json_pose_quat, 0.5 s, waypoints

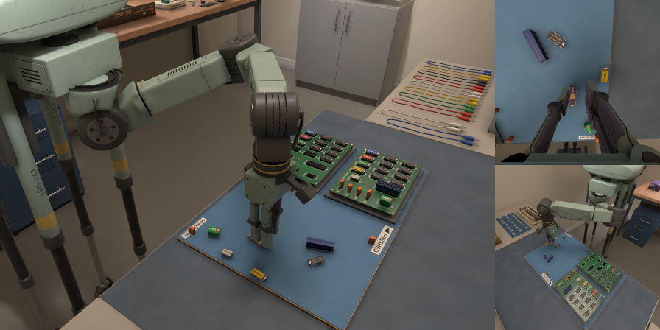R 687 -83 70, 0 1 -100, -23 -97 -1, 27. Base. Camera 877 -584 585, -35 75 -56, 90 43 1
{"arm": {"position": [0.687, -0.083, 0.070], "rotation": [0.003, -0.994, 0.114, 0.002], "gripper": 0.027}, "base": [0.000, 0.000, 0.000]}

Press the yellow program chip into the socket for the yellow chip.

{"arm": {"position": [0.698, -0.143, 0.050], "rotation": [-0.001, -0.993, 0.118, 0.000]}}
